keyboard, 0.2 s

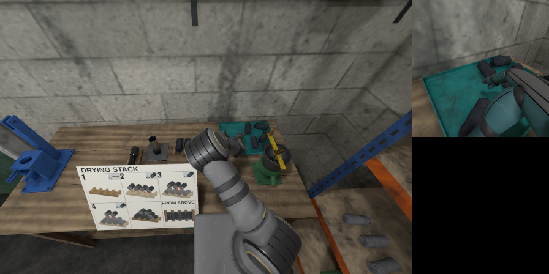R 143 688 566, -36 78 52, 82 0 57, 81, tips 12 -18 99, 18 96 101, 3 97 101. Base. Head -3 50. Camera 761, 0 77 64, 100 0 0

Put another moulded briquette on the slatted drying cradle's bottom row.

> d3 f5 w1 e2
